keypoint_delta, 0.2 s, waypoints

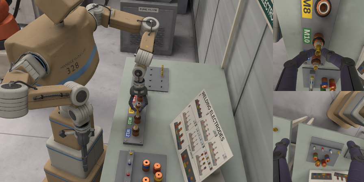R -168 970 724, 0 100 0, -12 0 99, 126, tips 0 -74 146, 0 74 147. L 48 1134 1140, 0 98 -18, 100 1 5, 10, tips 0 13 146, 0 -14 147. Base. Camera 1245, 2 66 75, 100 -4 0

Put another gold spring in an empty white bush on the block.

R500500500i500500500 L502501481488503528508503529t500496499i500506498 B500500500
